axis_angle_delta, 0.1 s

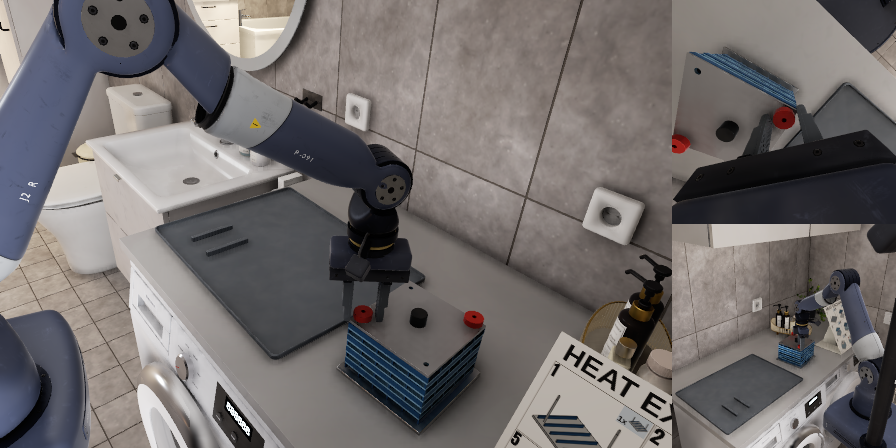R 565 -73 127, -1 0 -100, -89 45 0, 38. Base. Camera 239 -547 618, 42 75 -51, 88 -47 5

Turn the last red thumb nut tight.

position: 0.0 0.0 -0.1; rotation: 0.01 0.00 1.00 26.8
base: 0.0 0.0 0.0
